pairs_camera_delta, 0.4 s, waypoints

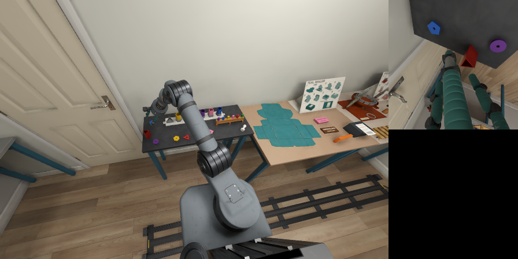R -313 -76 956, -53 37 76, 78 57 26, 65. Base. Head -9 52. Camera 884, 0 -61 -79

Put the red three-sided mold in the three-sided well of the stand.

position x=-48 y=+36 z=-11 rotation rx=+0.3 ry=-11.2 rz=-13.3 | base forward=+0 left=+0 turn_left=+0.0
